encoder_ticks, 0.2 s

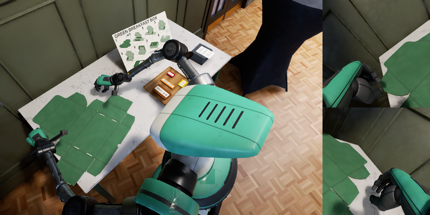R joints -67 143 35 82 -2 -15 126, 676 -226 866, 33 8 -94, 91 23 34, 11, tips 15 34 124, 21 60 125, 4 60 125, -12 61 122, -28 63 109. L joints 75 29 -78 56 52 -26 26, 753 169 870, 33 -9 -94, -91 24 -34, 12, tips 15 -33 124, 21 -60 126, 4 -60 125, -12 -61 122, -27 -63 109. Torso joints 253. Base. Camera 41 290 1864, 22 -49 -85, -89 -45 3
1288,3677,2442,2986,2024,1880,3485,11,15,34,124,21,60,125,4,60,125,-12,61,122,-28,63,109,2900,2383,1165,2684,2637,1757,2341,12,15,-33,124,21,-60,126,4,-60,125,-12,-61,122,-27,-63,109,253,0,0,2048

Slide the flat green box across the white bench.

1295,3651,2469,3006,2067,1870,3412,11,15,33,124,21,60,125,4,60,125,-12,61,122,-28,63,109,2822,2370,1347,2714,2569,1690,2261,12,15,-33,124,21,-60,126,4,-60,126,-12,-61,122,-27,-63,109,230,0,0,2048
